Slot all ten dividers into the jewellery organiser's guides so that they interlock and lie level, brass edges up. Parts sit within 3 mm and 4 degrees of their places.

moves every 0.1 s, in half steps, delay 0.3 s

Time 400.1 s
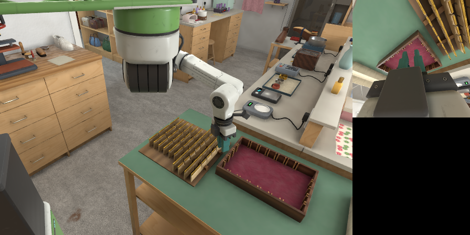C536 R557659418514599501451506587018e488578468

R500542579503460508500
R501554576502462506500
R500558562501470504500
R499550543502480503500
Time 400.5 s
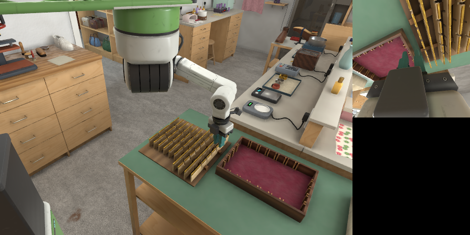C536 R557667432508600505431502573018e483582467

R500530520501490502500
R499510506500496500500
hold
hold
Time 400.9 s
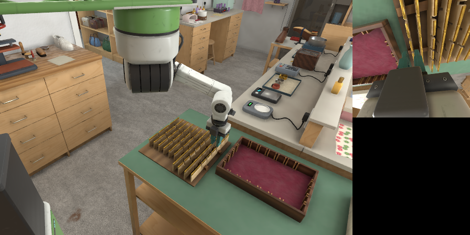C536 R556677442505600507420500560018e482587466

hold
hold
R498526497
R498552494501502502500
R498558494
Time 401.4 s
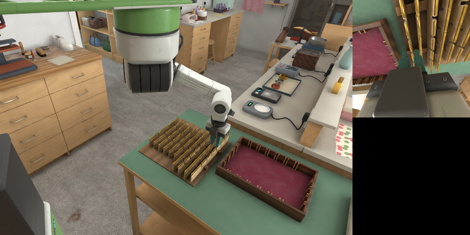C536 R556677442505600506420500560018e482587466

R500548497
R500536500
R500524500
hold
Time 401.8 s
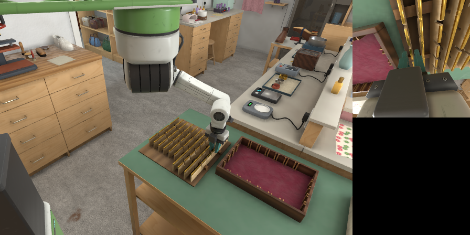C536 R556688441504600507420499561018e484593463

hold
hold
R500500500500500500482
hold
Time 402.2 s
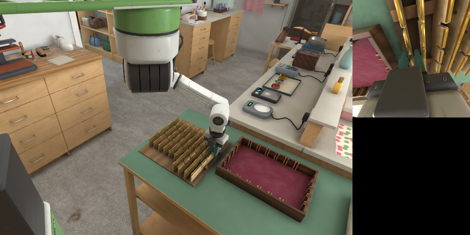C536 R556691441504600507420499561018e484595463

hold
hold
hold
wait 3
R499486498
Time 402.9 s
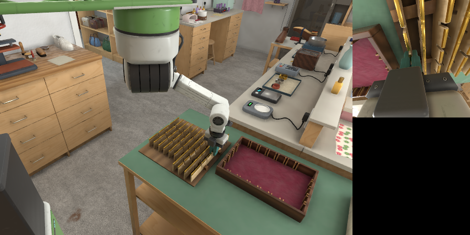C536 R556691441504600507420499561004e484595463

R499462498
R500436500
R500414500
R504414499500496500500
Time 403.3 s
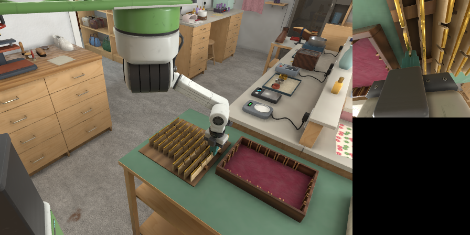C536 R556689441504600507420499561004e484593463

R514432495500488500500
R526456489498478501500
R538470485498470501500
R544484483500464500500
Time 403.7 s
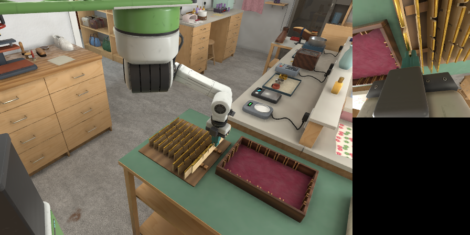C536 R557672441504600507418499557004e483585466

R546494484502462499500
R546498484502462499500
R546498484500464500500
R547500483499464498500
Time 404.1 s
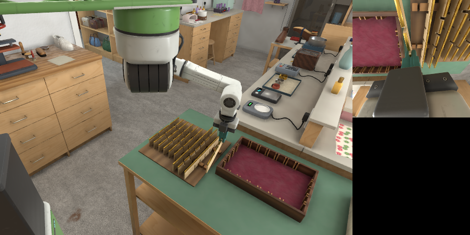C536 R565668438502600507408499539004e492588466

R546500482500462497500
R544500483502462499500
R546498484500462500500
R546500484500462500500
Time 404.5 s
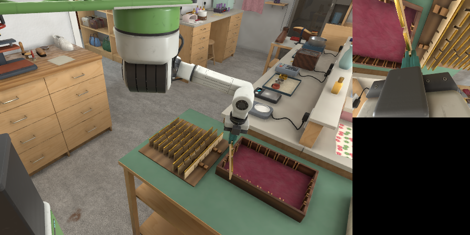C536 R574668435500600508401499512004e502593463

R546500482500464500500
R546498482500464497500
R546498484500462497500
R546498484500462500500
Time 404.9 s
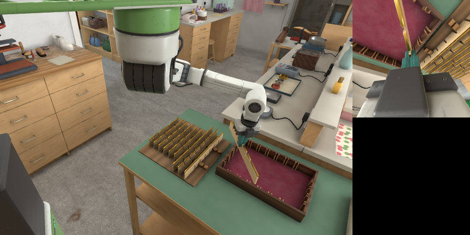C536 R584668431498600508401499484004e512596459

R546500482500462500500
R544500483500464500500
R544498483500464497500
R544502483500462497500
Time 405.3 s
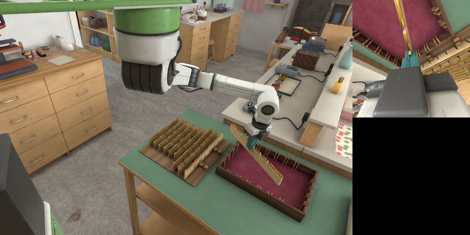C536 R594668427496600507409499458004e522599454

R544510483500462500500e546504472
R541518485500466500500e543504471
R536526489502472499500e535508473
R526528491502480499500
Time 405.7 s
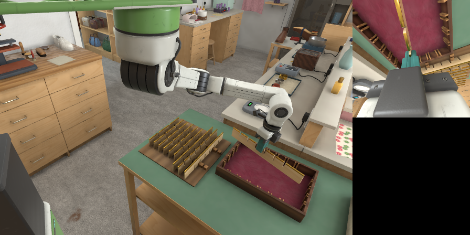C536 R603668424495600506425500434004e531601448

R517522493499486498500
R508512497
R503504500500498500500
hold
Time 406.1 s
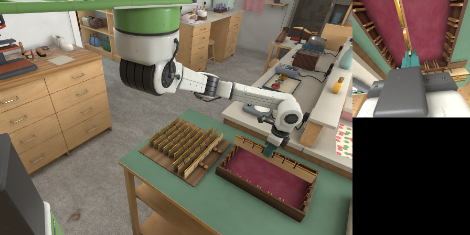C536 R611674421493600505439500421004e537603443

hold
hold
hold
R496500495
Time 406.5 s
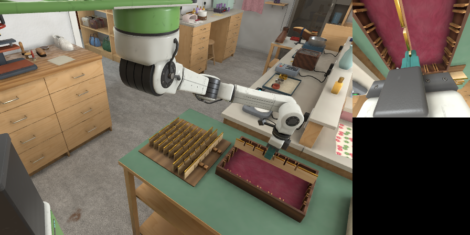C536 R611675421493600505440500420004e537603443

R494502492
R495510494498502497500
R499518498494500495500
R500520500495500496500
R498518501
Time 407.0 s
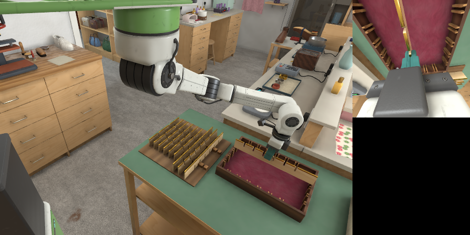C536 R610676420495600504439500421004e536604443

R498514501
R497512502
R498512501501500502500
R500514500502500503500
